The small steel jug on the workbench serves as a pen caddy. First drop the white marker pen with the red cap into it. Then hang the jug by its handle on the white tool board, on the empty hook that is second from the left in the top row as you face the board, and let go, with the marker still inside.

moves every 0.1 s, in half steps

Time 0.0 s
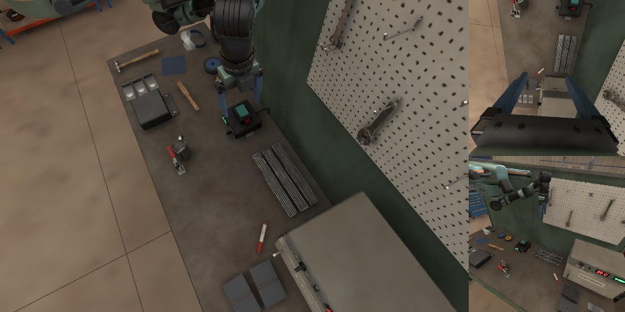C565 R493629347500600500589500546080e498599414

hold
R500502500
R500506500e500506500
R500514500e500514500
R500520500e500520500
R500526500e500526500
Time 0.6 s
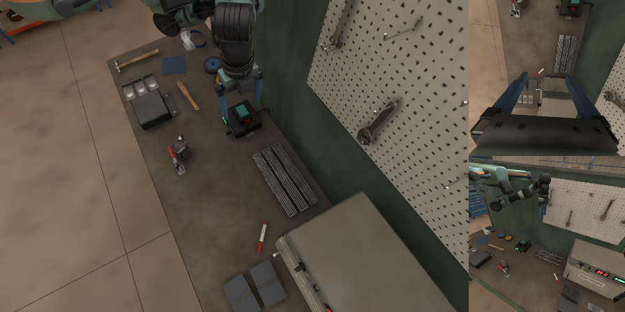C565 R493632347500600500589500546080e498602414

R500532500e500532500
R500536500e500538500
R500542500e500542500
R500548500e502546502
R500550500e504546502
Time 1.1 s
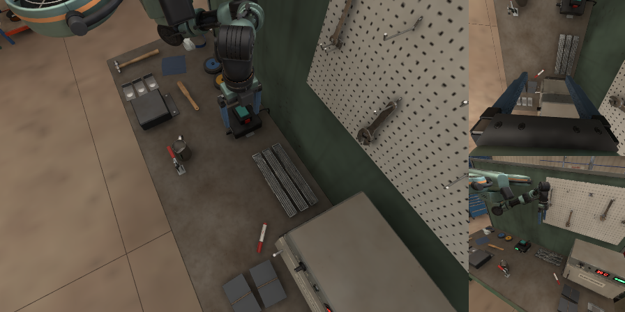C565 R493643347500600500589500546080e498613414

R500544500e502540502
R500538500e500538500
R500536500e500538500
R500534500e498536500
R500540500e500540500
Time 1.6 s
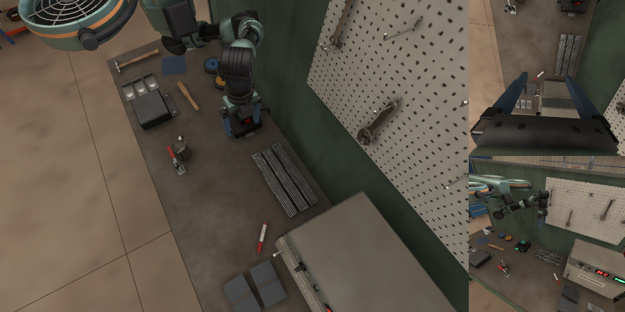C565 R493654347500600500589500546080e498624414

R500540500e500540500
R500540500e500540500
R500538500e500538500
R500536500e500538500
R500536500e500536500
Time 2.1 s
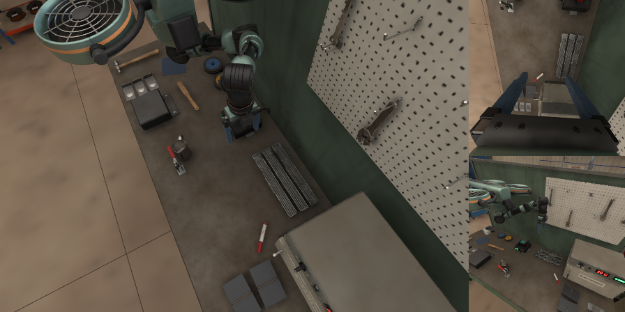C565 R493665347500600500589500546080e498635414

R500538500e500538500
R500538500e500538500
R500538500e500538500
R500538500e500538500
R500538500e500538500
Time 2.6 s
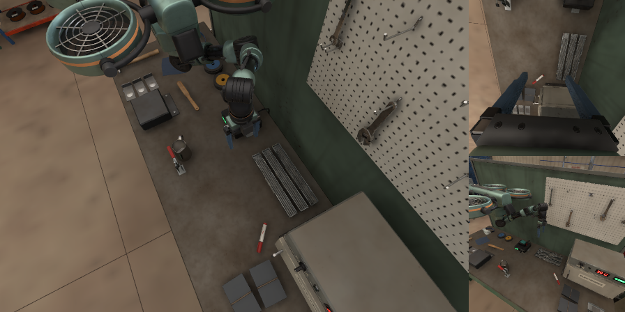C565 R493676347500600500589500546080e498645414

R500534500e498536500
R500538500e500538500
R500536500e500538500
R500536500e500536500
R500536500e500536500
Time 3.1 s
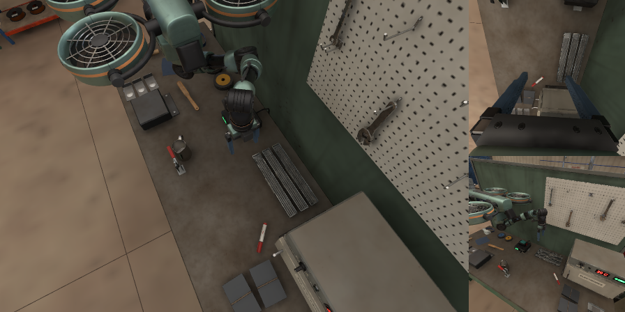C565 R493686347500600500589500546080e498656414

R500538500e500536502
R500538500e500538500
R500536500e500538500
R500536500e500536500
R500536500e500536500
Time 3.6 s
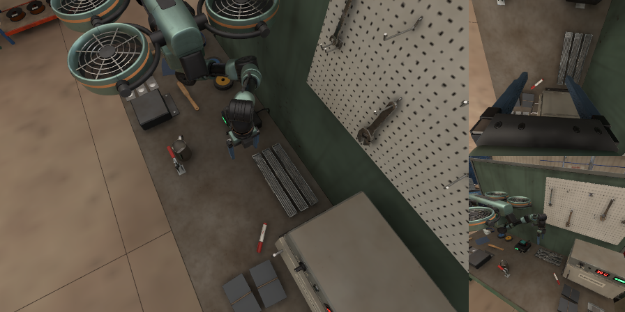C565 R493697347500600500589500546080e498666414

R500536500e500536500
R500534500e500536500
R500536500e500536500
R500536500e500536500
R500536500e500536500
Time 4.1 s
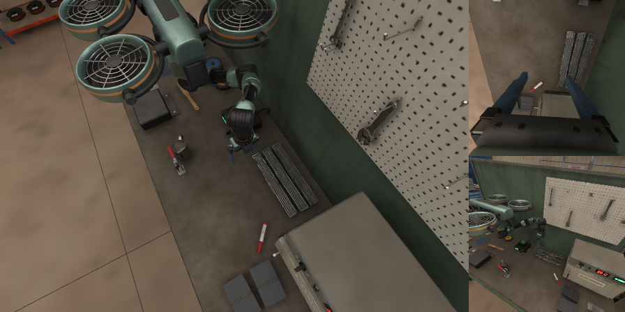C565 R493707347500600500589500546080e498676414

R500536500e500536500
R500536500e500536500
R500536500e500536500
R500536500e500536500
R500534500e500536500
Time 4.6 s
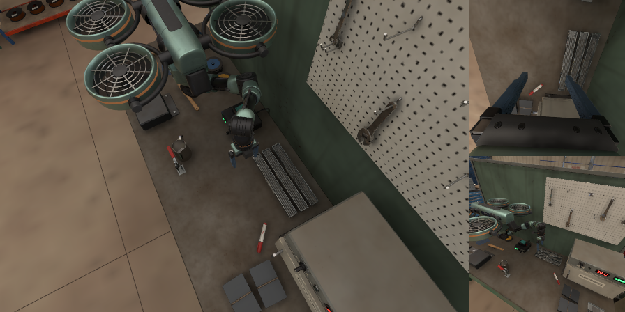C565 R493717347500600500589500546080e498686414

R500534500e500534500
R500534500e500534502
R500534500e498534500
R500530500e496534500
R500524500e496530498
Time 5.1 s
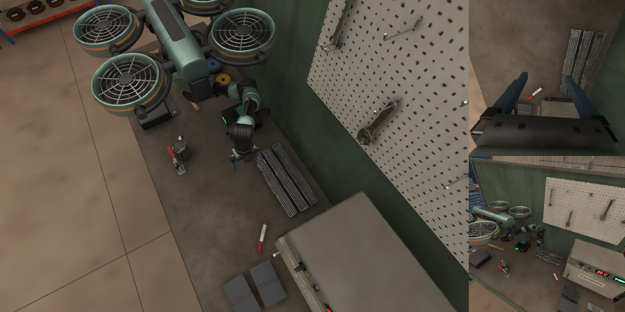C565 R493726347500600500589500546080e498696414

R500518500e498522498
R500512500e500512500
R500506500
hold
hold
hold
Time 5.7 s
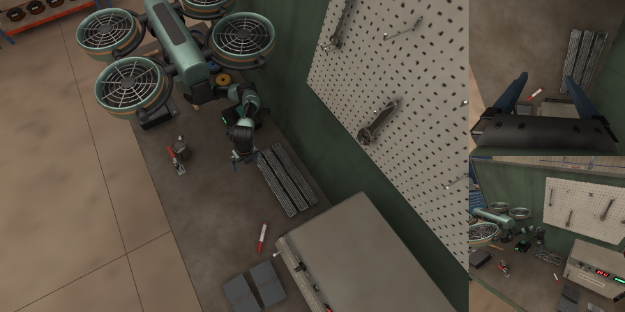C565 R493729347500600500589500546080e498699414

R504510494498502500468
R508520484494506502500
R513538470488514502500
R521554456482518502500
R529570441478524502500
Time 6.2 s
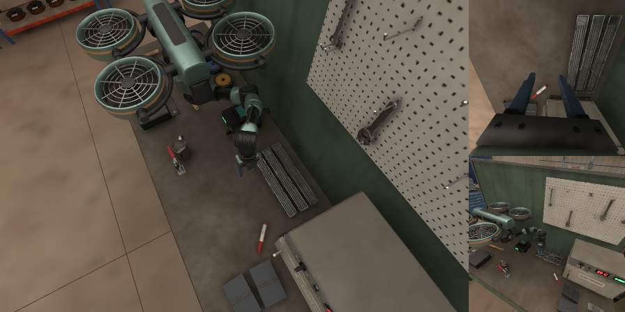C565 R496737340498600492593505537048e500705414

R533582431476528501500e516560500
R532588427474530499500e514562500
R534586427472532499500e510562494
R536586427472532497500e506560494
R536586427474532495500e498564486
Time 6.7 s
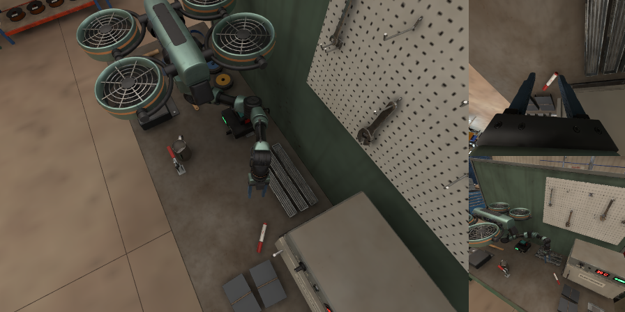C565 R505760320492595469599511507048e503722412

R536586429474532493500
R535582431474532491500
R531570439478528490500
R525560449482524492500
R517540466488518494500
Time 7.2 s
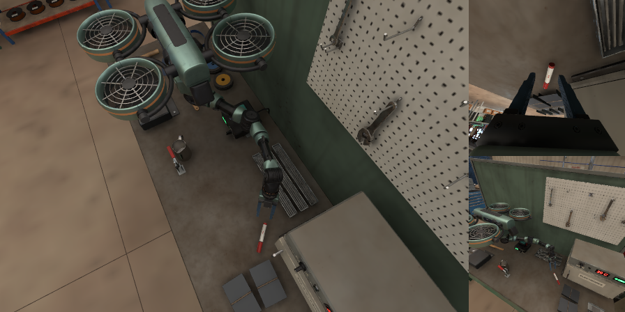C565 R513781303486587453597503477048e499736404

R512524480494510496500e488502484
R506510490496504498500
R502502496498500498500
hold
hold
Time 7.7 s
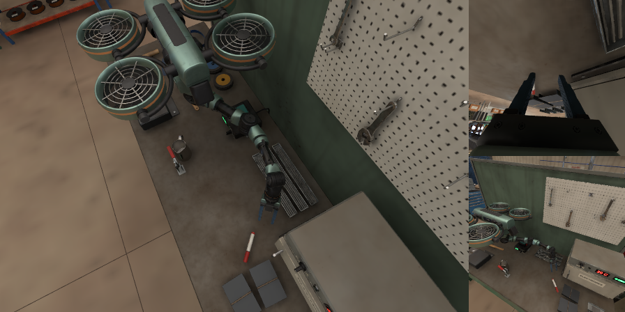C565 R515785300486586451596500472048e497737402

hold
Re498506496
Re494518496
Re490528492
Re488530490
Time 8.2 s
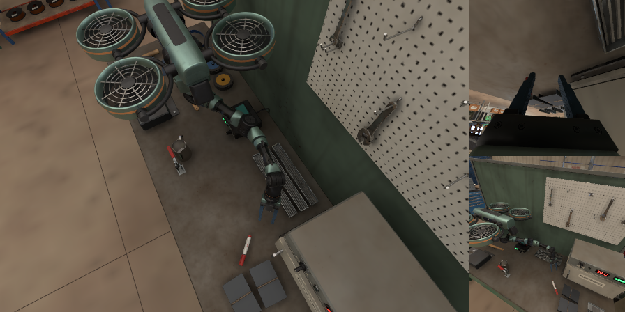C565 R515785300486586451596500472048e496740401

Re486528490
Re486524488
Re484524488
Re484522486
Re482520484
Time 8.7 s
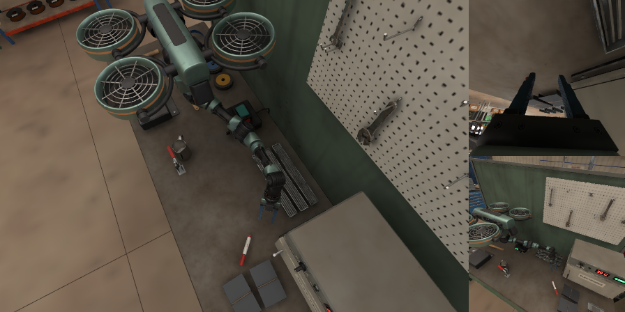C565 R515785300486586451596500472048e492747398

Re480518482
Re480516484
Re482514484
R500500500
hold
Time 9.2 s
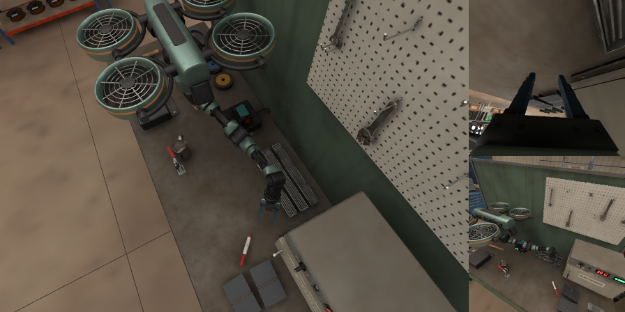C565 R514785300486586451596500472048e487751394

hold
R492500492498500500500
R478502482496502500500
R459506469494504502500
R445506457494504502500
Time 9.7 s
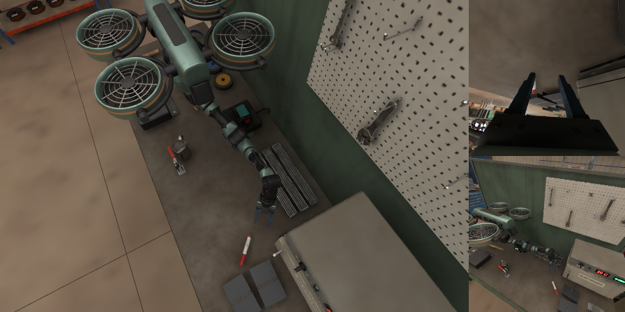C565 R508785295484584448596500471048e485753393

R441508451492504502500
R441508453492504502500
R457506465494502502500
R474502479496502502500
R488500490
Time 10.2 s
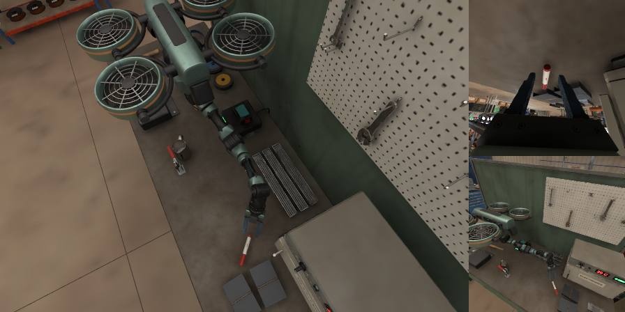C565 R496787286481581445595500468048e480754389

R496500496498500500500
hold
hold
hold
R500510494500500500488
R498520488
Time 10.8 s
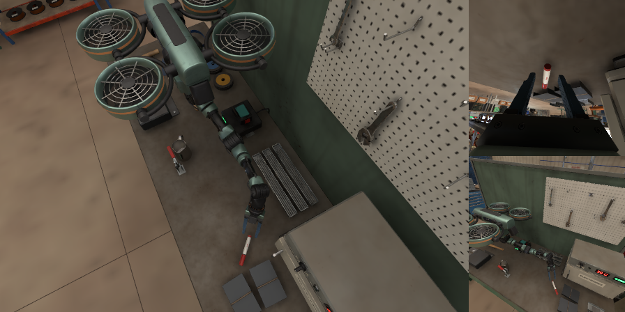C565 R496788285481581444595500468041e479755388

R496526482
R496526480
R496520486
R496514490
hold
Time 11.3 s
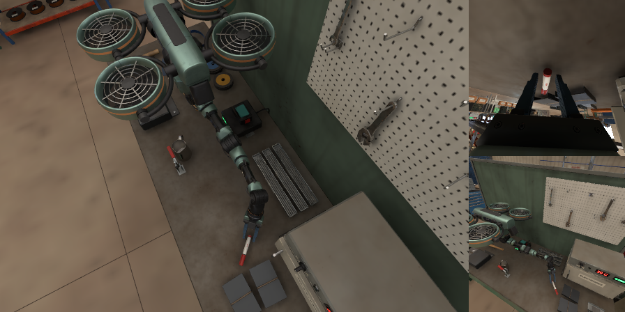C565 R494794281481581444595500468036e476752385

hold
R500500500
R500502500500500500464
hold
hold
hold
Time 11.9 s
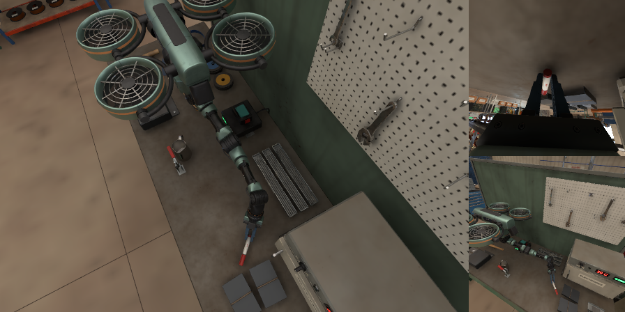C565 R494794281481581444595500468016e476752385

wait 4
R500498500
R500494500e498494498
R500486500e498486498
R500482500e498480500
R500476500e500476500
